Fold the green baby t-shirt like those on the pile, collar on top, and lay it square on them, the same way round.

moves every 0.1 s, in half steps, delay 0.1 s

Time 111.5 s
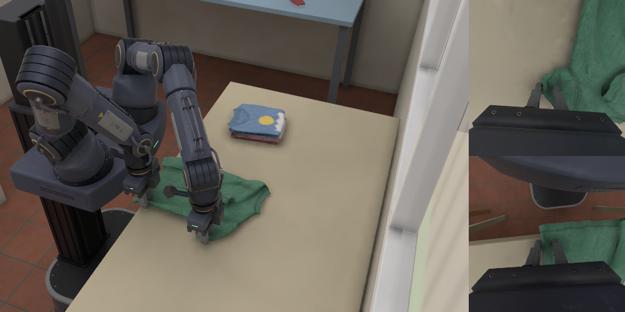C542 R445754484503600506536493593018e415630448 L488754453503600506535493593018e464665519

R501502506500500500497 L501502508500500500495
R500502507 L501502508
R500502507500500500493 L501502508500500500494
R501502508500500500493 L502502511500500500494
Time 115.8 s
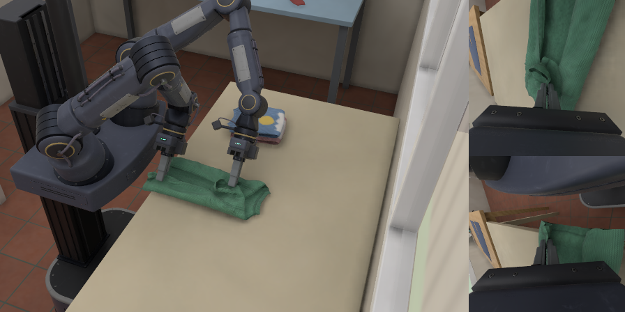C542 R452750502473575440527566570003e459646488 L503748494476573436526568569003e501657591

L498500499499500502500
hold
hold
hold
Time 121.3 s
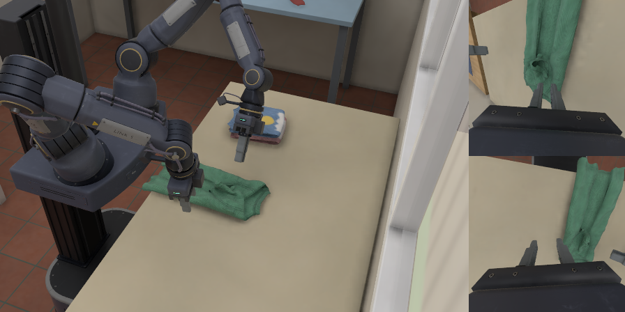C542 R476729461506598516519483597039e405632442 L508736506479581445529559575015e491643597

hold
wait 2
R499498504
hold
hold
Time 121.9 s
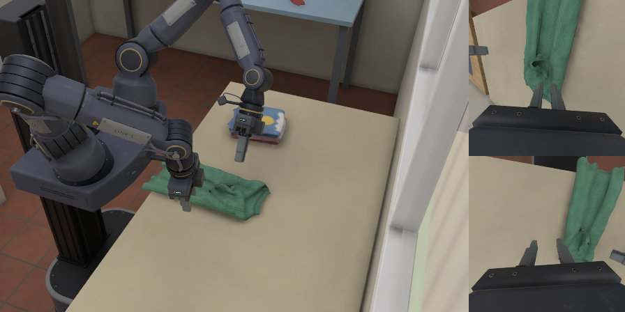C542 R477729461506599516519483597039e405632442 L508736506479581445529559575015e491644597

hold
R504502508503502500500 L503496502501504496500
R511506515506504499495 L507496505500510493503
R517510521510506497500 L511494505500514490500
R519510528512506496490 L513494506501518488505
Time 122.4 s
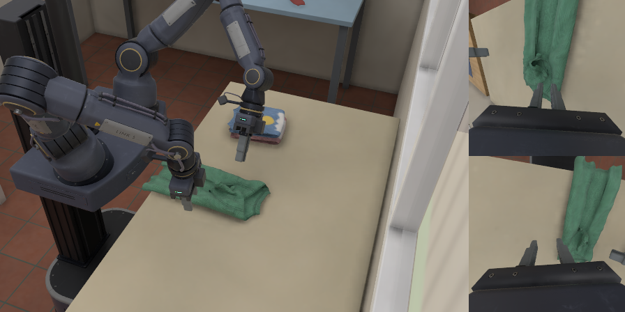C542 R478730462507598518520481596039e407633442 L509735507479581446533558575015e491643597

R523512533514508498500 L513492506501520484500
R526512536514508498495 L515490506500522483503
R528514534514510498500 L517490507500524483500
R526514536515510496495 L519490508501526484500
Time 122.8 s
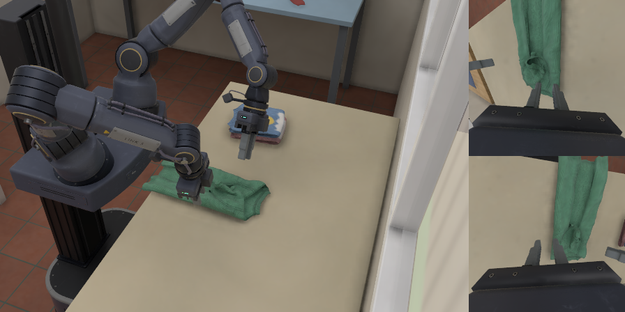C542 R483733469510596527524472593024e411636439 L512734508481584449549553569023e491643597

R525516534515508496500 L520490509503526482500
R523516533514508498497 L520490509501528481505
R523518530511506498500 L520490509501530481500
R519518528510506497500 L520490509501530481503
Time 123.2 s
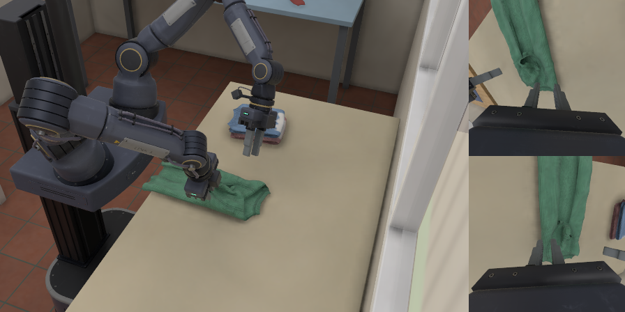C542 R488736476513592536530462587016e417640436 L516732510482587453568545558028e492644596

R514516522508504499500 L520488509502530480500e507508500
R507516517506502499500 L520488509503530482503
R506518512 L522490510503530482500
R501520508 L520490509501530484500
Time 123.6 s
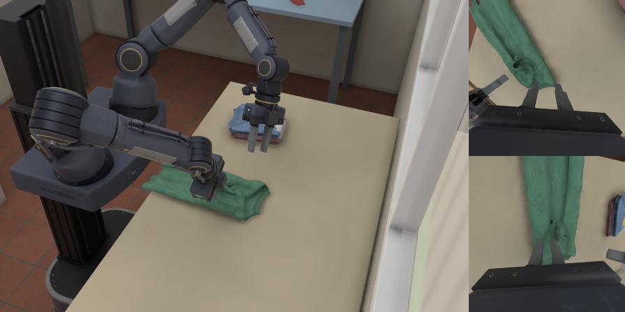C542 R492740480515590541532456584016e421644434 L521730511484590459584534542034e493645597

R500522507 L519488508503528485500
R500524507 L519490508503526485504
R501522506 L515492506504524488500
R499520504 L514492508502522490500
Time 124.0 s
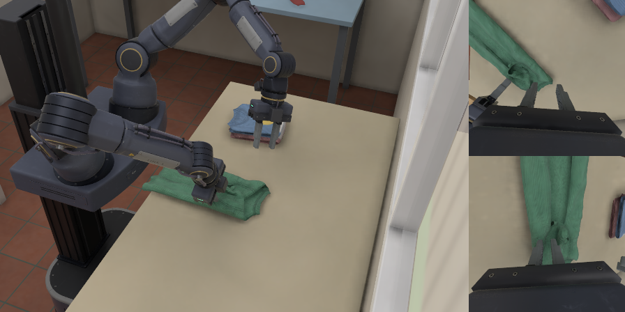C542 R493745482516590541532456584016e424646434 L525728513486592463594523523038e494646596

R499520504 L513492506501520491500
R499520504 L510492507501518491500
R499516502 L507494505502514494500
R499510502 L505496503501508496503
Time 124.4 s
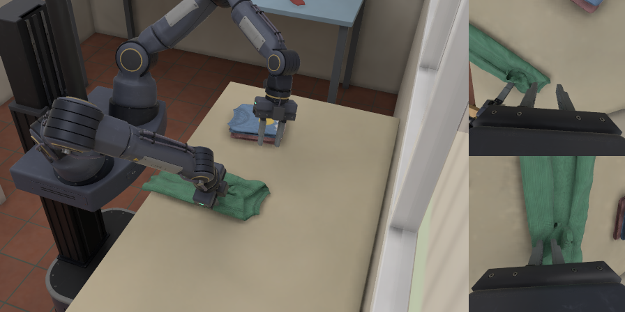C542 R493750483516590541532456584016e427649434 L528727514487593467598517509038e494647596

R499504502500502500500 L503498502501504498500
hold
R497500500500500500497
hold
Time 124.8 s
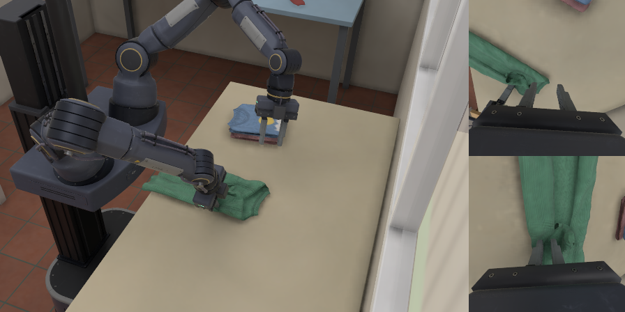C542 R493751483516590541532456584015e428649433 L529726515487594468599515505041e495647595

hold
R499500502500500500496
R499500502500500500508
hold
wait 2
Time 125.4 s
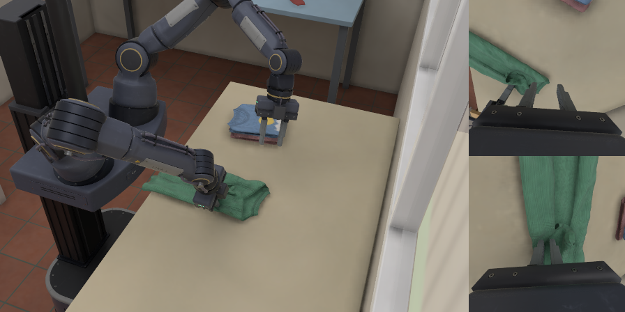C542 R493751483516590541532456584011e428649433 L529726515487594468599515505041e495647595

hold
hold
R499498502508500496508
R498494506516500494517e480530466
R498494506516500494500
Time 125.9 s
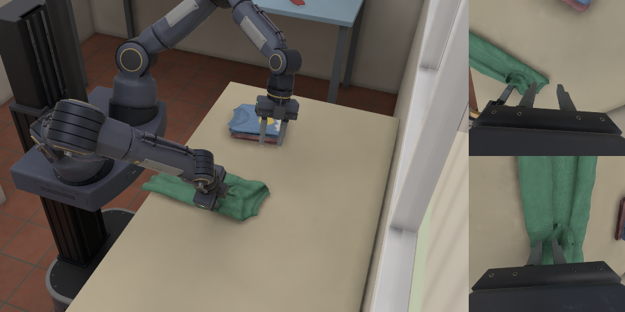C542 R493751483517589543532454583021e427650432 L529726515487594468599515505041e495647595

R500496507513500495509
R500496510
R500500510500500500507
R502500511492500504500
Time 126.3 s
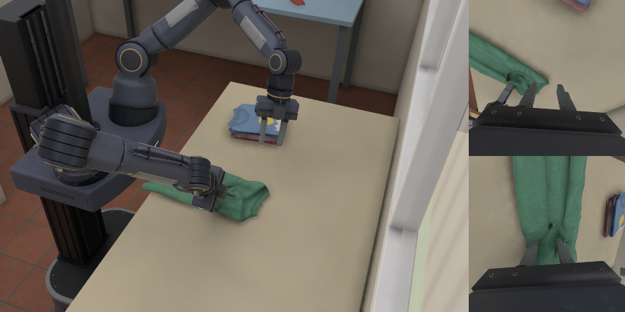C542 R493749484520584551530446578038e424654428 L529726515487594468599515505041e495647595

R500502510487500505506
R502502511484500506500
R500504510480500508506
R501504508479500509500
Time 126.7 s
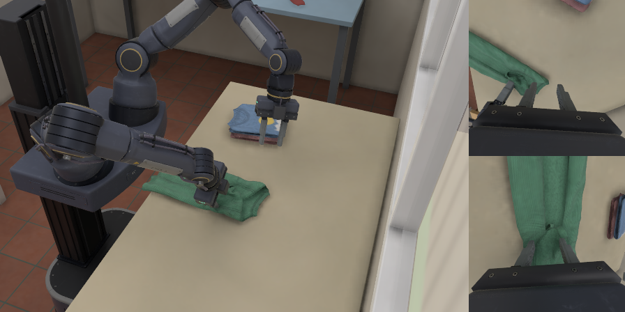C542 R494749486517588544532453582050e428650433 L529726515487594468599515505041e495647595

R501506508477500508504
R501506508477500508500
R500506507477500508503
R501506506478500507500
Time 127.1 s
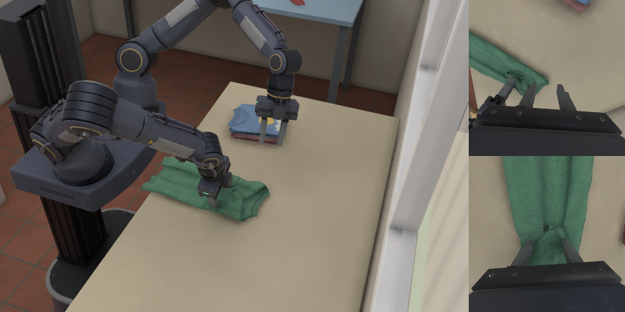C542 R495750488511595529534469589059e434644443 L529726515487594468599515505041e495647595

R499506504477500508500 L497498500
R499506504480500508500
R501506506480500508503
R500506503484500506500
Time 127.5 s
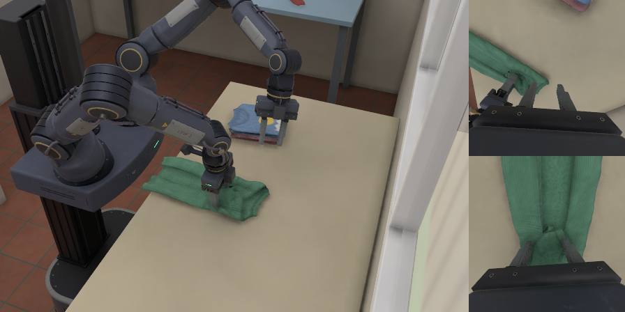C542 R495751489505599513536486592062e440641452 L529726515487594468599515505041e495647595

R499506502484500506500
R497504500487500505500
R499502502488500504500
R499502502
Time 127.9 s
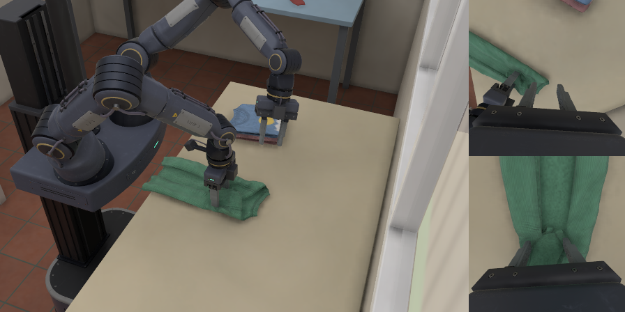C542 R495753489501600501536498593065e445641459 L529726515487594468599515505041e495647595

R497502500497500500500
hold
hold
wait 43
R497496500 L498500499498502499500
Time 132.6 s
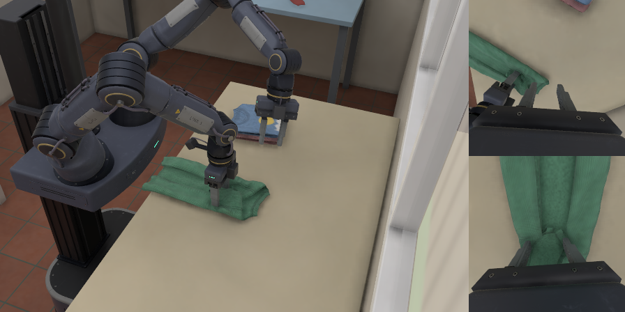C542 R495753489500600498536502593065e446641461 L529726515487594468599515505041e495647595

R497490500 L498500499500504497500
R497484500502500501500 L498500499500506497500
R497478500 L500500497500508497500
R498476499503500500500 L501502498501508498500
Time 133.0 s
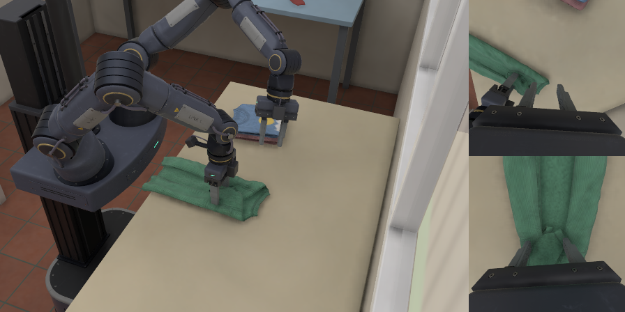C542 R495750489499600499536501593065e445640461 L529726514488594468599514502041e495647595

R500476500 L500502497501508498500
R500476497501496498500 L500502497500508497500
R500476493502490497500 L500502497501510496500
R502474487504484498500e483500476 L500502497501510496500
